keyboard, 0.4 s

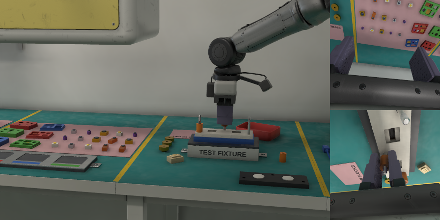R 155 280 1125, 0 100 0, -18 0 -98, 15. L -195 74 1160, 0 100 0, -98 0 18, 94. Base. Camera 369, 0 22 97, 100 0 0

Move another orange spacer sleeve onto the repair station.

R> d1 r44 x15
